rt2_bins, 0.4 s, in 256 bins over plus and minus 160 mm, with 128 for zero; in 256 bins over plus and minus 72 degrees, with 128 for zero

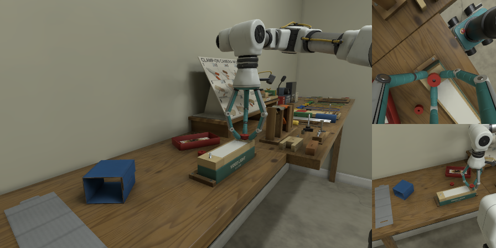R 378 -46 72, 0 0 -100, -42 91 0, 28, tips 0 -21 199, 18 10 199, -17 10 200. Camera 90 526 256, 67 -71 -22, -73 -68 -3

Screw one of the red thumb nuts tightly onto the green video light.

0 128 128 128 127 128 217 205 128 126 128 129 128 128 127 129 128
